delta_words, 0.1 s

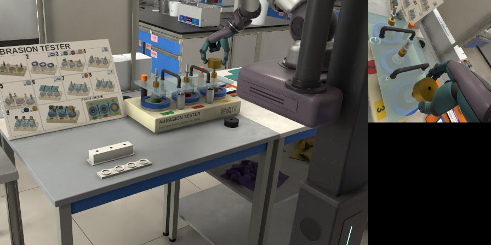R 141 384 1554, 0 100 1, -98 0 22, 56, tips 14 11 125, 24 82 126, 6 82 126, -10 41 59, -22 40 53. Base. Camera 584, 2 39 92, 100 -6 0

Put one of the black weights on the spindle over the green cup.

R up 7 open 13t500494500i500507500m500507500r500499506l500499504 B500500500
